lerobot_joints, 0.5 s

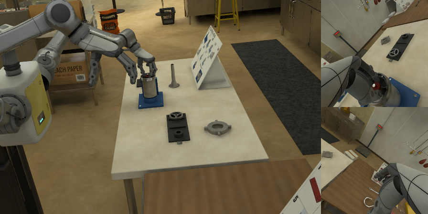R joints 0 134 28 98 123 -71 27, 523 -426 1390, 0 0 -100, 100 0 0, 104, tips 9 -10 133, 25 112 135, 7 113 135, -11 113 131. L joints 68 102 -73 120 92 -41 13, 572 441 1048, 0 0 -100, -91 42 0, 18, tips 15 -32 134, 26 -65 135, 7 -66 135, -12 -46 60. Torso joints 709. Base. Camera 694 -1438 1794, -3 89 -45, 100 -1 -10
{"right_j1.pos": 0.3, "right_j2.pos": 133.9, "right_j3.pos": 28.2, "right_j4.pos": 98.2, "right_j5.pos": 123.0, "right_j6.pos": -70.7, "right_j7.pos": 27.0, "right_grip.pos": 100, "right_thumb_x.pos": 8.8, "right_thumb_y.pos": -9.9, "right_thumb_z.pos": 133.1, "right_index_x.pos": 24.9, "right_index_y.pos": 112.2, "right_index_z.pos": 134.9, "right_middle_x.pos": 6.5, "right_middle_y.pos": 112.7, "right_middle_z.pos": 135.3, "right_ring_x.pos": -11.4, "right_ring_y.pos": 113.1, "right_ring_z.pos": 131.3, "left_j1.pos": 68.5, "left_j2.pos": 102.0, "left_j3.pos": -72.6, "left_j4.pos": 120.4, "left_j5.pos": 92.4, "left_j6.pos": -41.1, "left_j7.pos": 12.9, "left_grip.pos": 17, "left_thumb_x.pos": 15.5, "left_thumb_y.pos": -31.8, "left_thumb_z.pos": 133.8, "left_index_x.pos": 26.1, "left_index_y.pos": -65.0, "left_index_z.pos": 135.2, "left_middle_x.pos": 6.9, "left_middle_y.pos": -66.4, "left_middle_z.pos": 134.8, "left_ring_x.pos": -11.6, "left_ring_y.pos": -46.2, "left_ring_z.pos": 60.2, "t1.pos": 709.2, "forward.pos": 0.0, "left.pos": 0.0, "turn_left.pos": 0.0}

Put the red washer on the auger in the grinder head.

{"right_j1.pos": 0.1, "right_j2.pos": 134.1, "right_j3.pos": 28.2, "right_j4.pos": 98.0, "right_j5.pos": 123.1, "right_j6.pos": -70.6, "right_j7.pos": 26.9, "right_grip.pos": 100, "right_thumb_x.pos": 8.8, "right_thumb_y.pos": -9.9, "right_thumb_z.pos": 133.1, "right_index_x.pos": 24.9, "right_index_y.pos": 112.2, "right_index_z.pos": 134.9, "right_middle_x.pos": 6.5, "right_middle_y.pos": 112.7, "right_middle_z.pos": 135.4, "right_ring_x.pos": -11.4, "right_ring_y.pos": 113.0, "right_ring_z.pos": 131.4, "left_j1.pos": 68.4, "left_j2.pos": 101.8, "left_j3.pos": -72.7, "left_j4.pos": 120.1, "left_j5.pos": 92.6, "left_j6.pos": -41.3, "left_j7.pos": 12.6, "left_grip.pos": 20, "left_thumb_x.pos": 15.4, "left_thumb_y.pos": -30.6, "left_thumb_z.pos": 133.9, "left_index_x.pos": 26.1, "left_index_y.pos": -67.1, "left_index_z.pos": 135.3, "left_middle_x.pos": 7.0, "left_middle_y.pos": -68.4, "left_middle_z.pos": 134.5, "left_ring_x.pos": -11.6, "left_ring_y.pos": -46.2, "left_ring_z.pos": 60.1, "t1.pos": 708.9, "forward.pos": 0.0, "left.pos": -0.1, "turn_left.pos": 0.0}
